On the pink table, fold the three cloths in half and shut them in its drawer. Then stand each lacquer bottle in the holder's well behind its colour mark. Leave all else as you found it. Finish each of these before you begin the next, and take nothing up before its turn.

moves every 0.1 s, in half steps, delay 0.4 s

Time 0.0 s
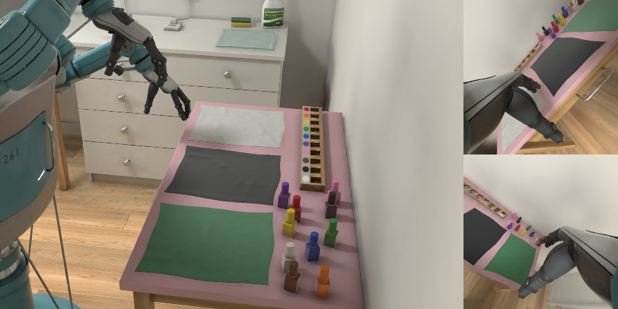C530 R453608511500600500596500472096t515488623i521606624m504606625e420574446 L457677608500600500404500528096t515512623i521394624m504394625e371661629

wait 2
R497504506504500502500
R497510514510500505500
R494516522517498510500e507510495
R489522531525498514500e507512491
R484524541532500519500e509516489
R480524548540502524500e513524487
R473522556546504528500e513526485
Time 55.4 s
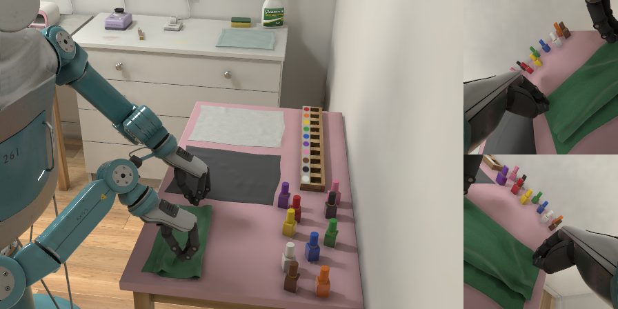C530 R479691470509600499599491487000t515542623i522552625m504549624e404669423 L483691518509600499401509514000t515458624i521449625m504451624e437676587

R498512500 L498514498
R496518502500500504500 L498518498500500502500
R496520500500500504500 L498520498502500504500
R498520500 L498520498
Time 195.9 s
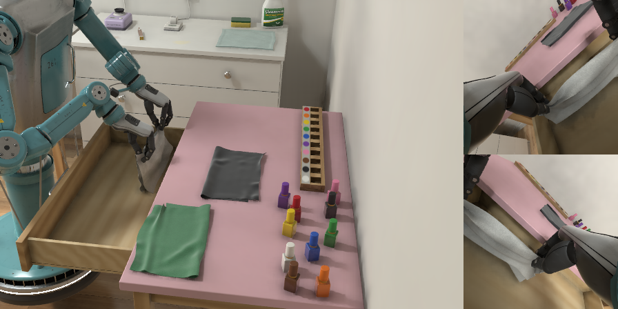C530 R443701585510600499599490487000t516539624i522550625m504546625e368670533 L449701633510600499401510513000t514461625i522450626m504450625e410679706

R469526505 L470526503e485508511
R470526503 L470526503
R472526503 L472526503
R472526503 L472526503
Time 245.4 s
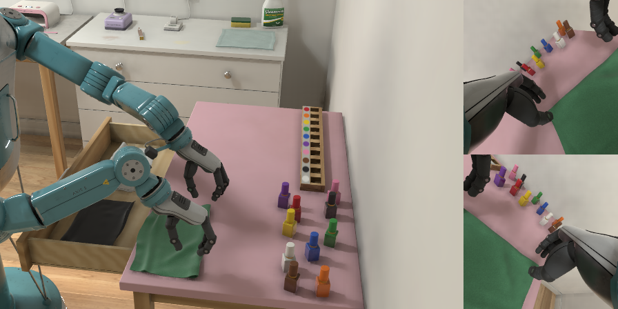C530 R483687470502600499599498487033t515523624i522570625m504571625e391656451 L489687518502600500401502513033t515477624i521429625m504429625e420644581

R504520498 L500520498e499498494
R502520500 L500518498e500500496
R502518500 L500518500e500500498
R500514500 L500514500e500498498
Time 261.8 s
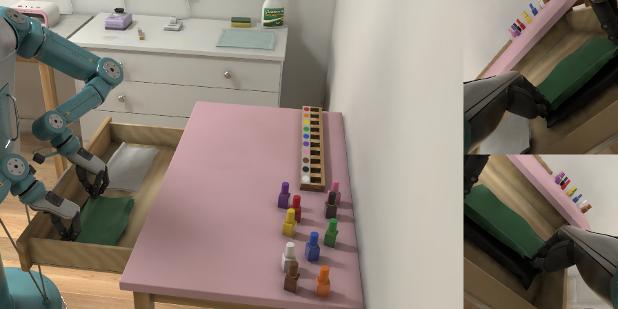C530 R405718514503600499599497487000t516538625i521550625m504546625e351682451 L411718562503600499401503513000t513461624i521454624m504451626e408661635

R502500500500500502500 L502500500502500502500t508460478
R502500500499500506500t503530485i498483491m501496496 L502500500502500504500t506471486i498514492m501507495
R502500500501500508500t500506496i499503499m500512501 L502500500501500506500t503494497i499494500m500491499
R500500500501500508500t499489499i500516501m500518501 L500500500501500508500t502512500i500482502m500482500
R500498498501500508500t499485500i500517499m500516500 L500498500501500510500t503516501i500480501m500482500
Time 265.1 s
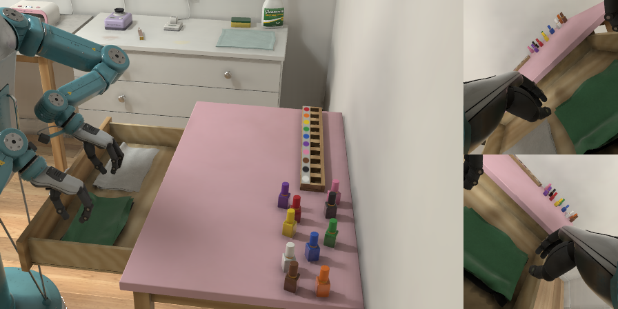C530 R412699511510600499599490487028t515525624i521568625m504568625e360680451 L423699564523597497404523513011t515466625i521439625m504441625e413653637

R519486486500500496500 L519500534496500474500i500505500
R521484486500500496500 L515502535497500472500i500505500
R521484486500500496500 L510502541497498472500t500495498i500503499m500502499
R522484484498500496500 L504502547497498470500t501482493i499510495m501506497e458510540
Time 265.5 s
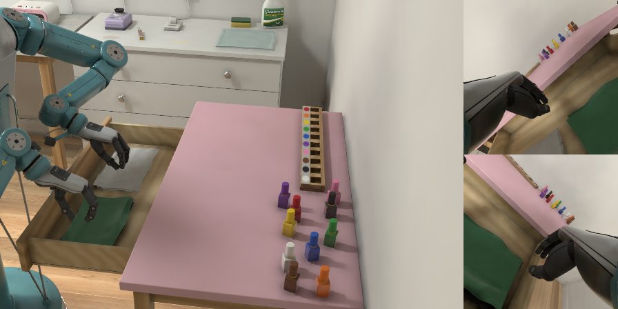C530 R416696509513599498598487487028t515525624i521568625m504568625e361678449 L429698570540592494409540512000t516460625i521444625m504447625e411651643

R520484484498500496500 L494504550497500470500t502478490i499513493m501507496e446516545
R521482486500500496500 L485504551497500470500t501487495i499508497m500504498e442516543
R522482484500500496500 L478504548495500469500t501497499i500503499m500501500e444516537
R522480482 L470502547495500467500t500499500i500501500m500500501e445516531
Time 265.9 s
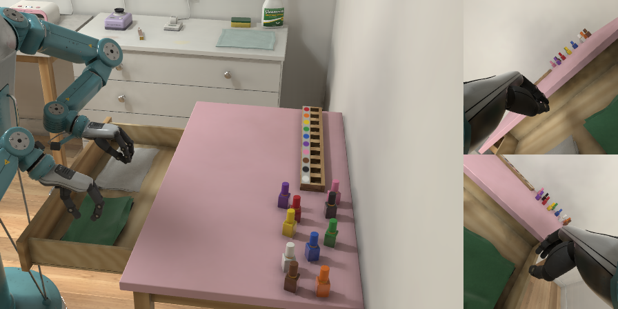C530 R421693506515599498598484487028t515525624i521568625m504568625e362676447 L432698578558581493419558510000t515457624i521447626m504450625e406651649

R520482484498500496500 L454502546497500468500t500499499e441520527
R520480484 L442500543497500470500e438520525
R520482484500500496500 L435498534496500474500e438522519
R520480484500500496500 L432496524496500478500m500500499e441522513
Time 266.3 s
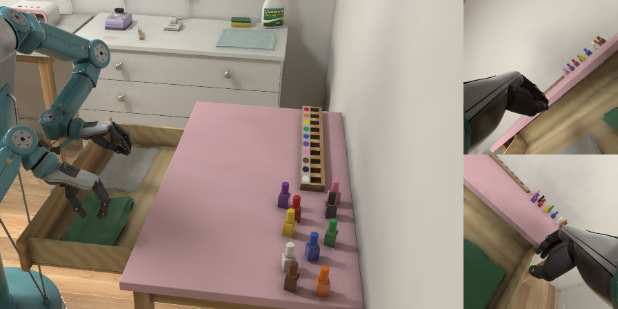C530 R425689502518598498597482487028t515525624i521568625m504568625e364674444 L429698588574566490434575508000t515456624i521446625m504451625e394654658

R518480482498500496500 L428496518498500482500e441522509
R516480483499500494500 L426498515497500484500e441520507
R516482483 L426500513497500486500e441520505
R516482483500500496500 L427500511499500488500i500502499m500501500e442516503
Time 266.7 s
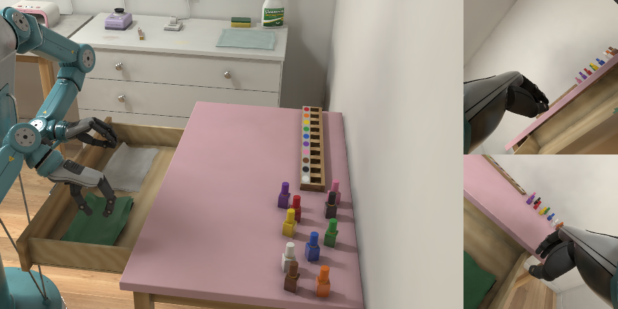C530 R430685499521598498597479487028t515525624i521568625m504568625e365671442 L417697596586549489451587506000t515457624i521446626m504451625e382658664

R516482483498500496500 L425506511499500492500t500497499e440514501
R514482483499500494500 L427510509499500494500e440514499
R513482485 L441516507e448514495
R513482485500500496500 L459522504500500496500t500496500i499503500e459512492
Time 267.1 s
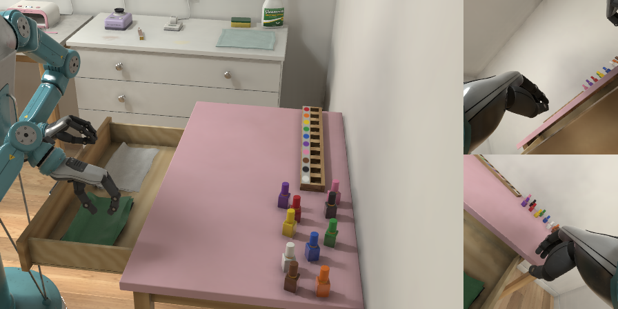C530 R433681495524597497596476488028t515525624i521568625m504568625e366668440 L401696600591539488461592505000t515457624i521446626m504450625e369662665

R511484487 L476536504e467516487
R509486487500500496500 L488550501i499503499e470520481
R511486487 L498552500t500497499e474520482
R509486489498500496500 L504546498e476516482
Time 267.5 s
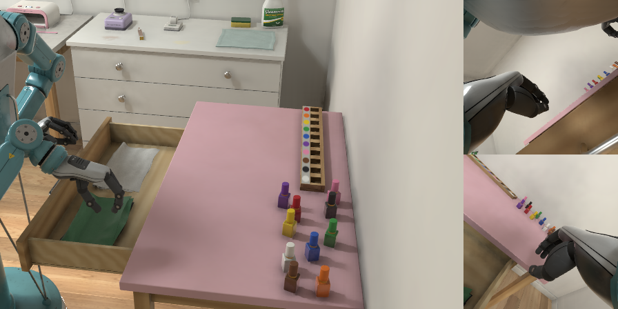C530 R436677492527596497595473488028t515525624i521568625m504568625e367666437 L387699602593535488465594504000t515457624i522446625m504451625e357665665

R507488491 L512540499i500502499e479514484
R507490491 L516534499i500503499e483512486
L510520499e491506493
Li500503499
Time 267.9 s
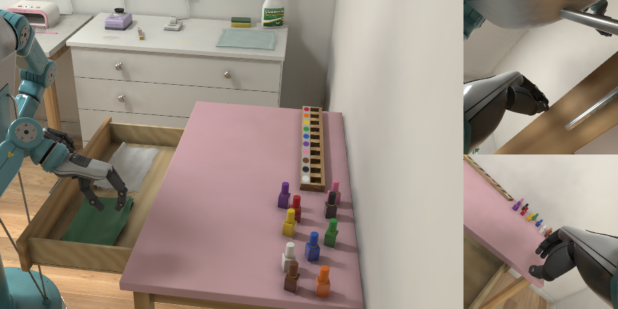C530 R439674489529596497595471488028t515525624i521568625m504568625e366664436 L385708602593534488467594504000t515456625i521446626m504450625e350669662

hold
hold
R500500500
hold
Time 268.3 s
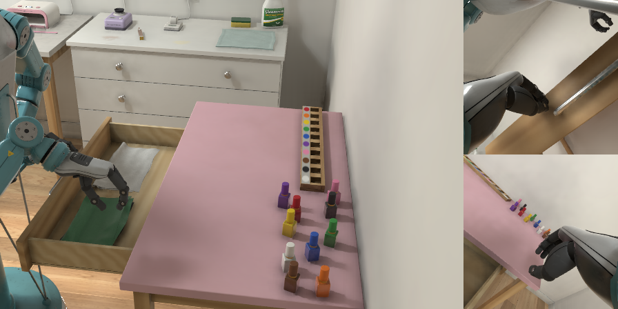C530 R440672487530595496594470488028t515525624i521568625m504568625e367663435 L388714601593534488466594504000t515456624i521446626m504450625e347671659

L508500499
L518500498
L528500497e498498502
L535500495e496498502
L541500496t500497498
L545502496
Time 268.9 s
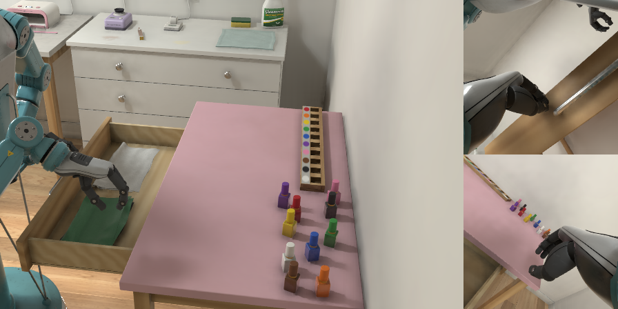C530 R440672487530595496594469488028t515525624i521568625m504568625e367663435 L389714601593534488466594504000t515456624i521446626m504450625e347671659

L549502494
L553500493i500501500
L555500493
L557500493
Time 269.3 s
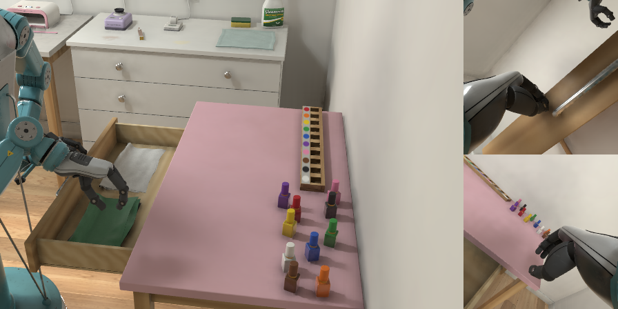C530 R440672487530595496594469488028t515525624i521568625m504568625e367663435 L396714600593534488466594504000t515457624i521447625m504451625e347671659

L559502493
L561502491
L563502492
L561502491
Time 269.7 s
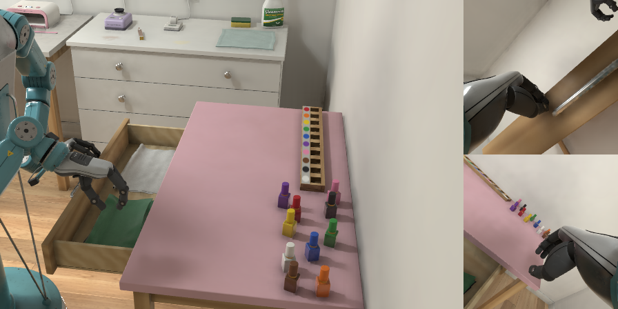C530 R440672487530595496594469488028t515525624i521568625m504568625e367663435 L406714599593534488466594505000t515457624i521448625m504451625e351672659

L561500491
L563500492t500497499
L563502492
L561502493
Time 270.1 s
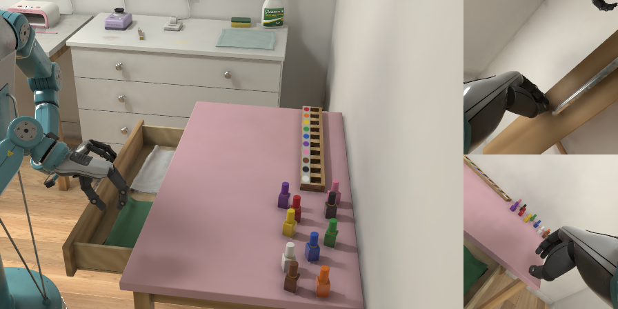C530 R440672487530595496594469488028t515525624i521568625m504568625e367663435 L417714598593534488466594504000t515457624i521448625m504451625e356673658

L559502493
L559500493
L557500493
L555500493
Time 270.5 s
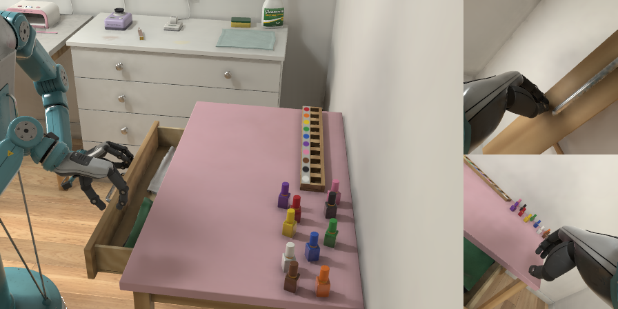C530 R440672487530595496594469488028t515525624i521568625m504568625e367663435 L432714596593534488466594504000t515457624i521447625m504451625e361674655

L553502495
L549502494
L545500494
L543500494e527502488
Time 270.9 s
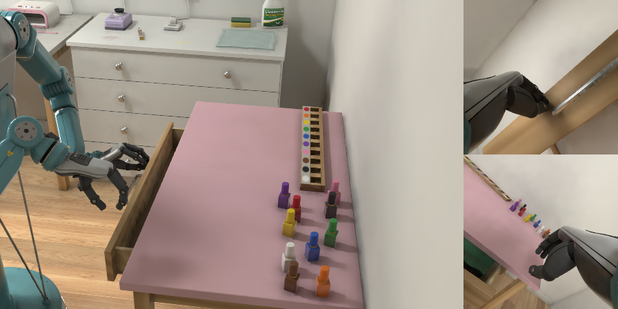C530 R440672487530595496594469488028t515525624i521568625m504568625e367663435 L444714594593534488466594504000t515457624i521448625m504451625e366676653

L539500495
L535502495t500497499i500499500
L528500497
L524500496
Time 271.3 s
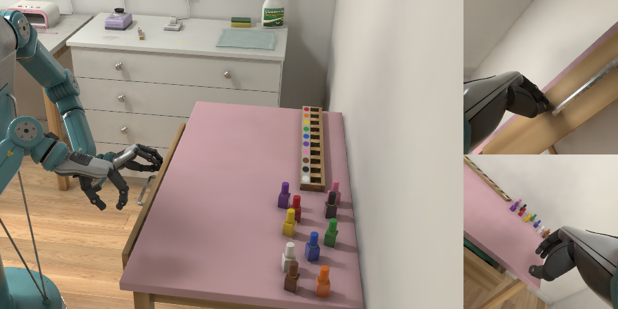C530 R440672487530595496594469488028t515525624i521568625m504568625e367663435 L453714593593534488466594504000t515457624i521448625m504451625e371677650

L522500498
L518500498
L514500497
L510500499
